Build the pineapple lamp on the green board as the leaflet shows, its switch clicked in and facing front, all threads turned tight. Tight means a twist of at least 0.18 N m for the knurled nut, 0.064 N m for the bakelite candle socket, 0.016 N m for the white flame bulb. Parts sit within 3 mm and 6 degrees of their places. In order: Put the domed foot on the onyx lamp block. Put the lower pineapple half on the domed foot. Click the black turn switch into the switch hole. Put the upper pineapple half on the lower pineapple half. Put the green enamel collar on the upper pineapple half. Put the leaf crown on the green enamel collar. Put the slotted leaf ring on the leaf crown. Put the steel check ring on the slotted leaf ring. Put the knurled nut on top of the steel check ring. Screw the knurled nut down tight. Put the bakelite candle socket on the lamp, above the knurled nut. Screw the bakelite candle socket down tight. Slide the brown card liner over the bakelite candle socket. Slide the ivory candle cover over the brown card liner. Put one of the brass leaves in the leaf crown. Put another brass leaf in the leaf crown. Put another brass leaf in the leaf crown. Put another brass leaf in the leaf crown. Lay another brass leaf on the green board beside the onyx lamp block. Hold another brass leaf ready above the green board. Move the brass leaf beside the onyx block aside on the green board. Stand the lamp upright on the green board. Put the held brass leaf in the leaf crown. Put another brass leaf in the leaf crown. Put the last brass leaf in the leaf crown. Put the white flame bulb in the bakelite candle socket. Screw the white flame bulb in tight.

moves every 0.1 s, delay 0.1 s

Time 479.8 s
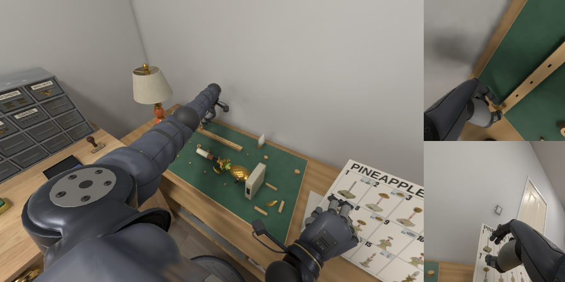C545 R578600294562545564548414515030t515524625i524569625m506569625r490540567l479539560e584625199 L489637427441576474455442432004t515467625i516439626m506457575r490460566l478460559e480572351

Lt499495500i500505500
Lt500494500i501506500
Lt500500499i501506500
Lt500496499i500503500
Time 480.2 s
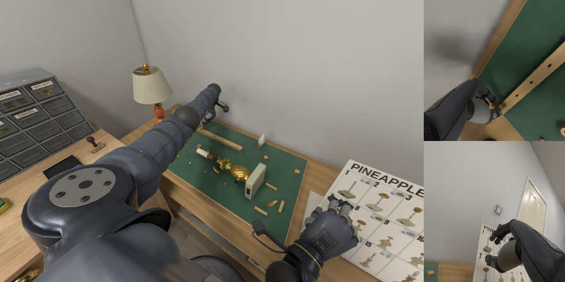C545 R578600294562545564548414514030t515524625i524569625m506569625r490540567l479539560e584625200 L489637427441576474455442432000t515463625i516444626m506457575r490460566l478460559e480571351

Lt500495498i500502498m500500498r500500499
Lt500493499i500502499l501500499
Lm500500498r500500498
Lm500500498
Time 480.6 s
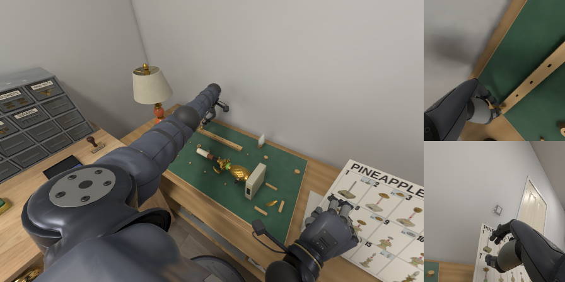C545 R578600294562545564548414514030t515524625i524569625m506569625r490540567l479539560e585625200 L489637427441576474455442432000t515462625i517447625m506457573r490460565l479460559e480571351

Ll500500499
L500497501
L501492502
L503486502
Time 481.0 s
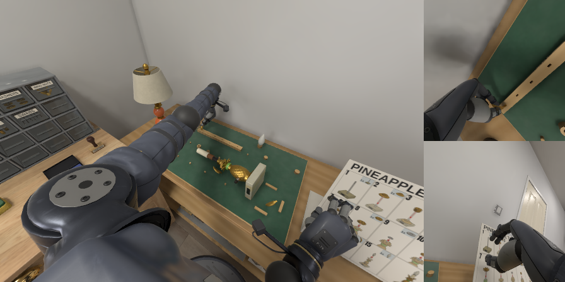C545 R578600294562545564548414515030t515524625i524569625m506569625r490540567l479539560e585625199 L489636427441576474455442432000t514461625i516445626m507457571r490460564l479460558e480571351

L506480498500501500500t501496499
L507479491500503500500
L508483483499506500500
L509487478499509500500
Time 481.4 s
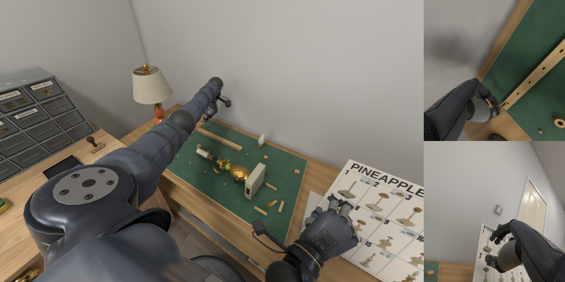C545 R578600294562545564548414515030t515524625i524569625m506569625r490540567l479539560e584625199 L491628425440576476453442433000t514461625i516445626m507457571r490460564l479460558e476575351

L509487477499510500500e479520495
L511487475499512500500
L514486466499521500500
L516485459499530501500
